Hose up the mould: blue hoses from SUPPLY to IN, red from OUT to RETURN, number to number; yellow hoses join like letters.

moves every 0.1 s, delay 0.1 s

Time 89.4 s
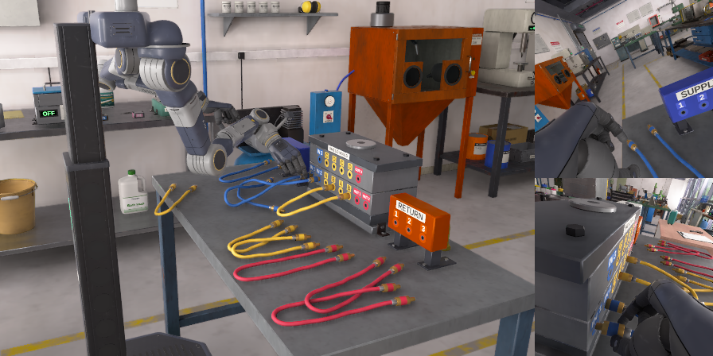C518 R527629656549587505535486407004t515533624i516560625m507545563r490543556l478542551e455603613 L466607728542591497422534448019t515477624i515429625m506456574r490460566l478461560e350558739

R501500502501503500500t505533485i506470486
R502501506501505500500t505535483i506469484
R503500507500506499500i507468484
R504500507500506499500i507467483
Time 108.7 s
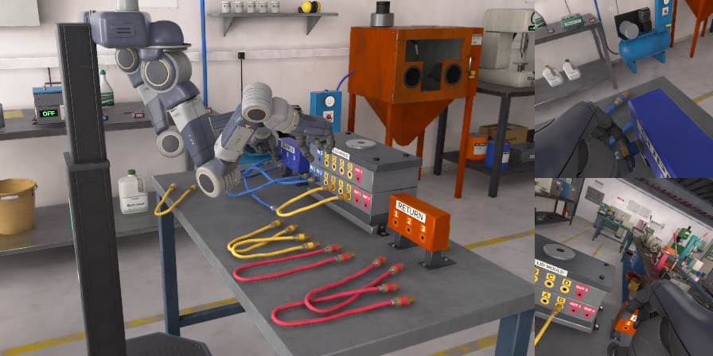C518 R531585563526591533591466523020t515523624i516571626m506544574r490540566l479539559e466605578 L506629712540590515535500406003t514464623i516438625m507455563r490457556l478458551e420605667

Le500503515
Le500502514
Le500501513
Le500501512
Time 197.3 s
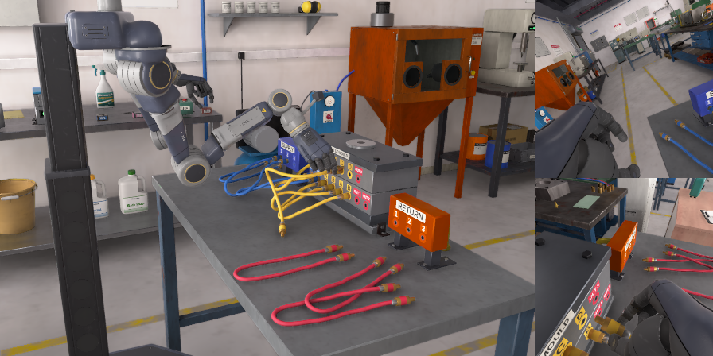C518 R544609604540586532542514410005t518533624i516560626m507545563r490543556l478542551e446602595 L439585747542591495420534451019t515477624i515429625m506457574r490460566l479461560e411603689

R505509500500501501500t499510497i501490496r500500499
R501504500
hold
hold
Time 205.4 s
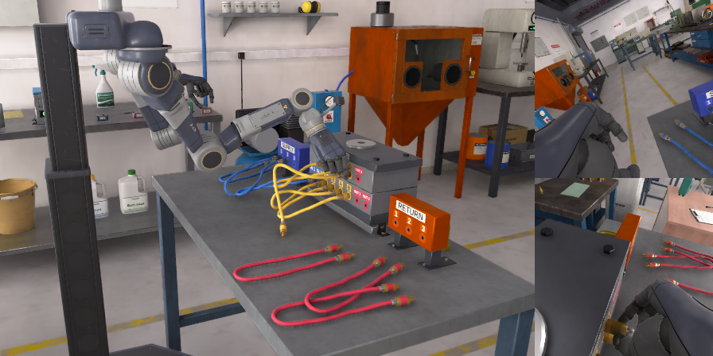C518 R553612608534590525533513406002t513536623i515562626m507545563r490543556l478541551e456594602 L439585747541591495420534451019t515477624i515429625m506457574r490460566l479461560e411603689

Rt501509497i502490497 L505504499499495500500
Rt500499500i500501500 L512510498497489501500
Rt500498500i499502500 L522520498495480502500
Rt500497500i499503500 L531527498494472502500
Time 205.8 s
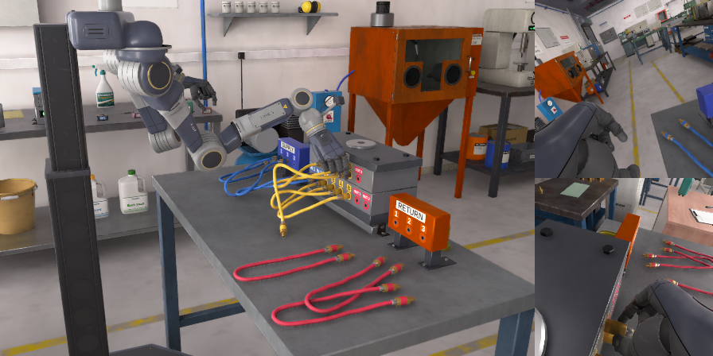C518 R552612608534590525533513406005t513534623i516564626m507545563r490543556l478541551e456594601 L444589747541591497426531440019t515477624i515429625m506457574r490460566l479461560e411604685

Rt500496500i500503500 L536530498493468501500
R499499498t501490500i500508499m500498503r500498504l500499504 L538531498492466500500
R498496498t501491501i500505500m499499506r500499504l500499503 L538532498492465499500
R495493497i500503500m499500506r500498507l501498506 L539533498493465498500
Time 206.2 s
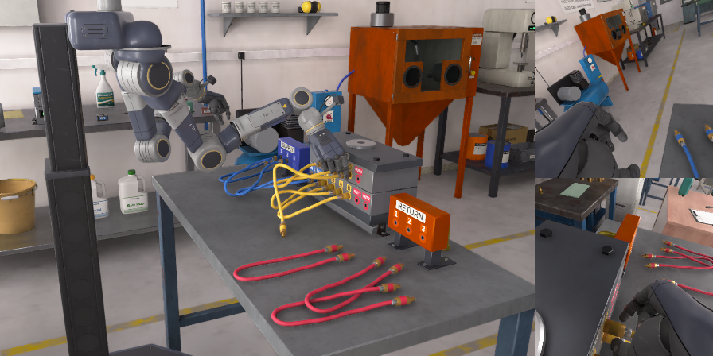C518 R552612608534590525533513407015t514527624i515570625m507544565r490541558l478541553e456594601 L460603747539592505463520409019t515477624i515429625m506457574r490460566l479461560e404610667

R490487494499497500500t501497501m500500506l500500503 L539532498494465496500
R485483490497492500500m500500505r500500504l500500503 L538531498494465495500
R479482486494483499500i500499500m500499504r500500502l500500502 L538531498494465494500
R474484482491475498500m500500502r500500502 L537531498495466494500
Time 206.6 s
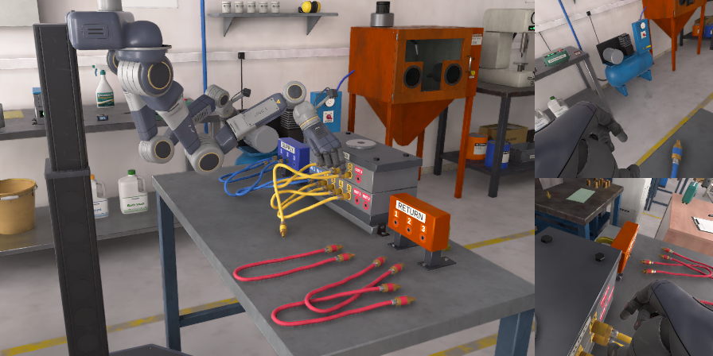C518 R547606605533591525541510410020t515523625i515572626m506544572r490541564l478540557e454596600 L477618747538591516516510402019t515477624i515429625m506457574r490460566l479461560e407609663

R472487481490469497500m500500501 L534529498496467494500
R470488481489467496500m500500501r500500501l501500501 L531525498497470494500
R469489480489466494500r500500501 L523518498499478495500
R468489480490465492500 L514512498500486497500
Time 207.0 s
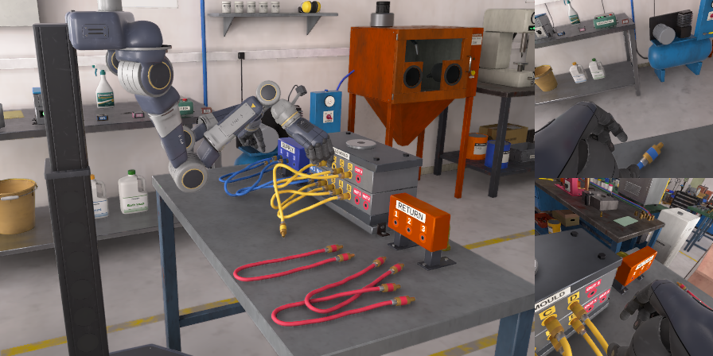C518 R534600597526594524578494438020t515522625i515571626m506543574r490540566l479540559e444605589 L492630746536589528559502419019t515477624i515429625m506457574r490460566l479461560e425602664

R467488479492465491500 L505506499499493498500
R468488479493466490500
R469489481495467489500
R471490483496470490500 L499500500500500500500
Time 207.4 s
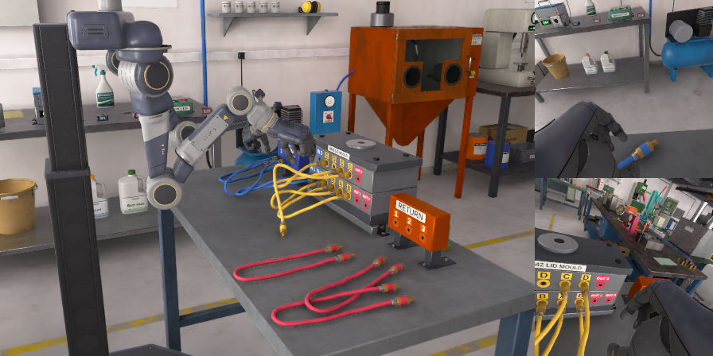C518 R520595588526593526596476488019t515522625i515571626m506543574r490540566l479540559e431611572 L495632746535588531566500425019t515477624i515429625m506457574r490460566l479461560e430598665

R479491487498477492500
R486494492499484494500
R493498497500492497500
L499499500
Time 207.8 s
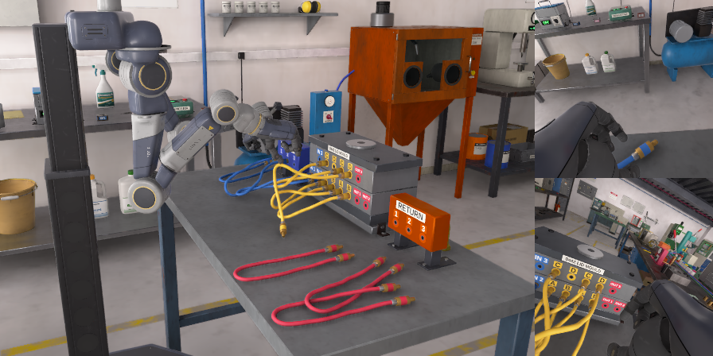C518 R512592583528591531592465518019t515522625i515571626m506543574r490540566l479540559e423612566 L495632746535588531566500425019t515477624i515429625m506457574r490460566l479461560e431598665

hold
hold
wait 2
R498499501
L498500501
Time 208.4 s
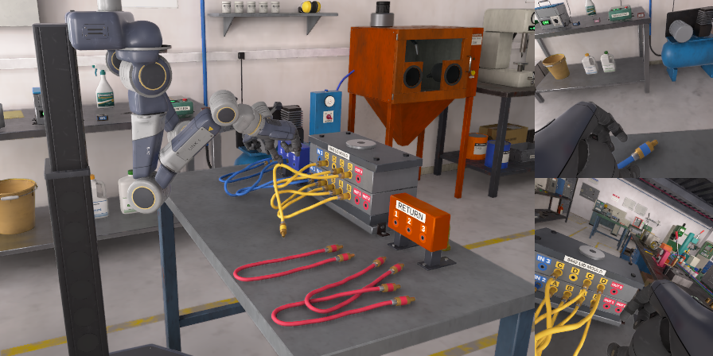C518 R512592583528591532592466518019t515522625i515571626m506543574r490540566l479540559e423612566 L495632746535588531566500425019t515477624i515429625m506457574r490460566l479461560e431598665

hold
R499500500
hold
hold
L500504503
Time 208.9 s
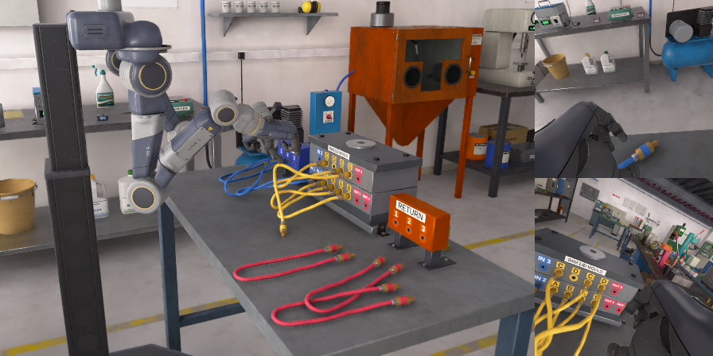C518 R512592583528591532592466518019t515522625i515571626m506543574r490540566l479540559e422612565 L494632747535588531566500425019t515477624i515429625m506457574r490460566l479461560e430598665

L501510507501499499500
L502517512502499498500
L503521514502499498500
L502520510
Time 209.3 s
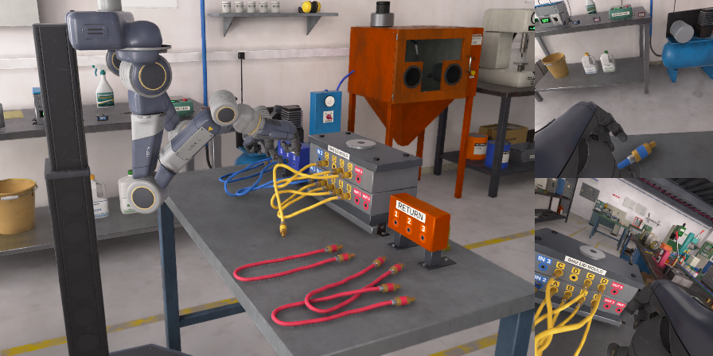C518 R512592583528591532592466518019t515522625i515571626m506543574r490540566l479540559e422612565 L495637750536587533567500426019t515477624i515429625m506457574r490460566l479461560e431598667

L501517505
L499512502
L499507500
L498503499
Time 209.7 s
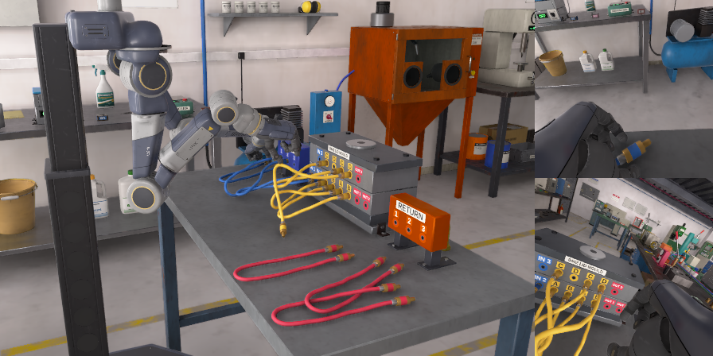C518 R512592584528591532592466518019t515522625i515571626m506543574r490540566l479540559e422612565 L496645753536587534567500426019t515477624i515429625m506457574r490460566l479461560e432597670

hold
hold
Lt499497500i500504500
Li500505500
Lt499496500i500505500
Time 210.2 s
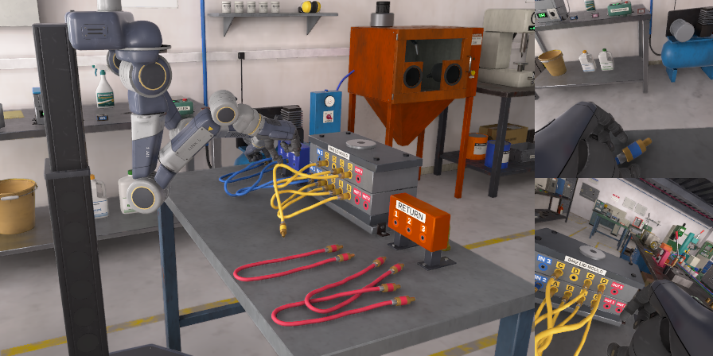C518 R512592583528591532592466518019t515522625i515571626m506543574r490540566l479540559e422612565 L496645753537587534567500426018t516476624i515430625m506457574r490460566l479461560e432597670

Lt499496500i500505500
Li500505500
Lt499496500i500505500
Lt499496500i500506500
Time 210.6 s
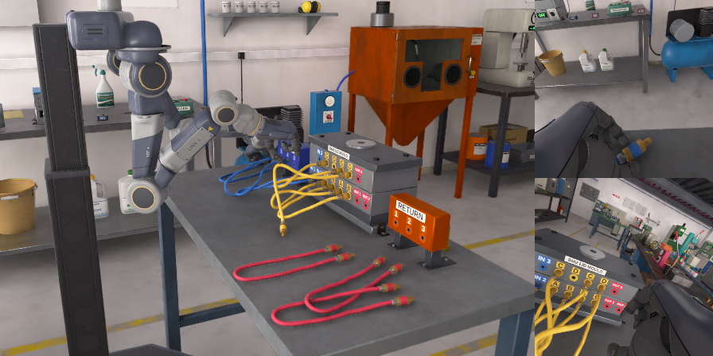C518 R512592583528591532592466518019t515522625i515571626m506543574r490540566l479540559e422612565 L496645753537587534567500426011t516473624i515436626m506457574r490460566l479461560e432597670

Lt499496500i500506500
Lt499496500i501506500
Lt500496499i501506498
Lt500487496i502514495m500500498r500499498l500499498
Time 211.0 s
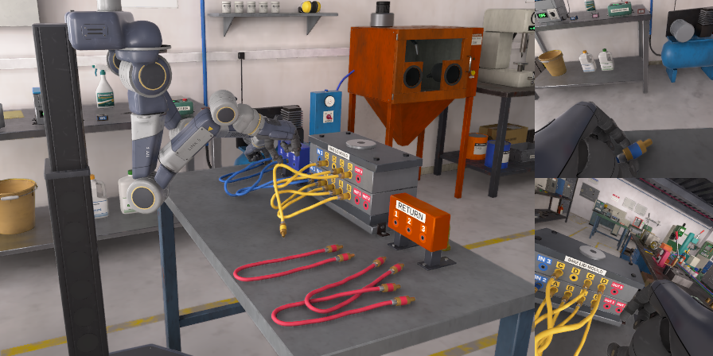C518 R512592583528591532592465518019t515522625i515571626m506543574r490540566l479540559e422612565 L496645753537587534567500426007t516470625i516440626m506457574r490460566l479461560e432597670

Lt502478492i504521491m500500497r500500497l500500497
Lt502475491i504522490m500500497r500500497l501500497
L499497500i503523490m500500497r500500497l501500497
L498491500m500500497r500500497
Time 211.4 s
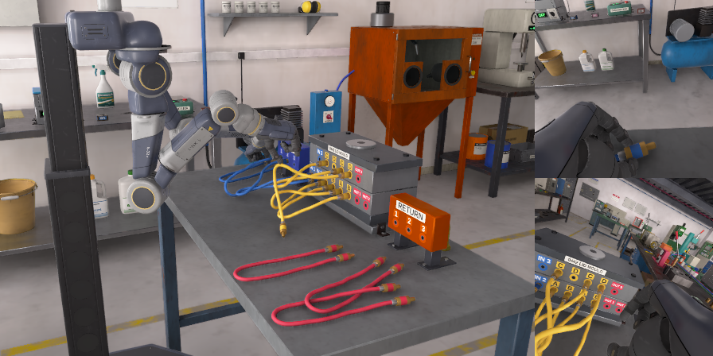C518 R512592583528591532592466518019t515522625i515571626m506543574r490540566l479540559e422612565 L496645753537587534567500426004t515468624i520442626m506456571r490460563l479461557e432597670

L495485498t504479493i499520492m500500497r500500497l500500498
L489483496500502500500t505487496i499513495m500500497r500500497l500500498
L479487492500504499500t506489497i501510497m500500497l500500498
L469492488500505499500t505487496i502511496m500500497r500499497l500499498
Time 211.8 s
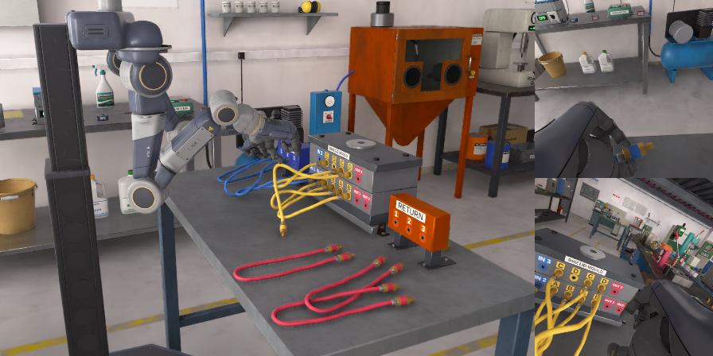C518 R512592584528591532592466518019t515522625i515571626m506543574r490540566l479540559e422612565 L493640752537587533566500425005t514469624i516442626m506456567r491460559l479461554e430599668

L463496485500507500500t503484495i502514495m500500497l500499498
L460498484500508500500t502482495i503517494
L458499484500507500500t502480493i503519492m500499498r499499499l500499499
L459498484500506500500t502478492i504521491
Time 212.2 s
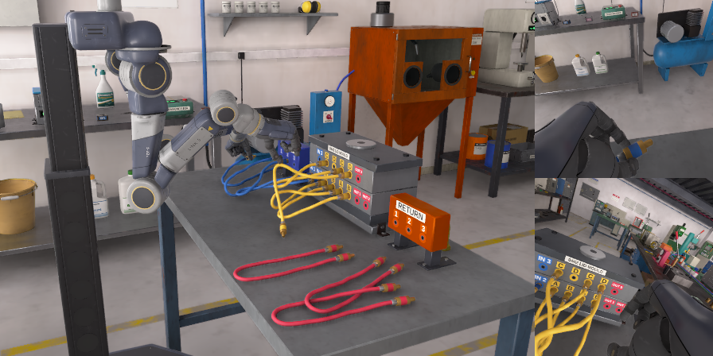C518 R512592583528591532592466518019t515522625i515571626m506543574r490540566l479540559e422612565 L476638745541587529558500418005t517469624i516441626m506456564r491459557l479460552e412608662

L460495483500506500500t503476491i505523490r499498499l500499499
L461492482500505500500i504523490
L461490481500504500500
L461490481500503500500t502476491
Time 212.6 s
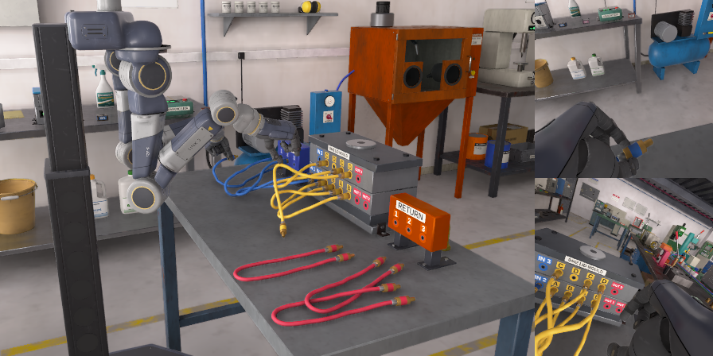C518 R512592584528591532592466518019t515522625i515571626m506543574r490540566l479540559e422612565 L459636737543587525551500414005t517468624i516442626m506455563r490457556l478458551e389612659

L463490482500503500500
L466491484500503500500
L475493488500503500500
L484495492t503480493i501521491
